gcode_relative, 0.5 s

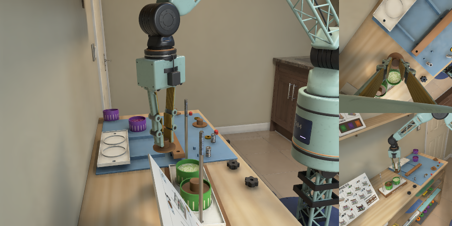R 846 328 147, -1 -2 -100, -83 -56 2, 28. Camera 957 1107 486, -16 -93 -32, -98 17 -3

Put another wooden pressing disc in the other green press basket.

G91 G1 X-54.5 Y71.4 Z-4.9 A0.0 B0.0 C0.0 S19.4
